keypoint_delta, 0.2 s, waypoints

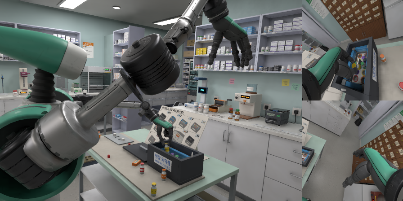R 237 -33 669, 0 100 0, 93 0 38, 96, tips 15 -12 123, 21 106 124, 4 106 125, -13 107 122, -28 104 102. L 94 372 1019, 13 98 -14, -92 18 36, 6, tips 15 -32 124, 16 -60 126, 7 -45 63, -10 -42 56, -22 -41 51. Base. Camera 523, 1 15 99, 100 -4 0

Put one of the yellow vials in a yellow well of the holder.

R500500500 L500508501504500499494502503t501489497i502511496m500500500r500500500l500500500 B500500500
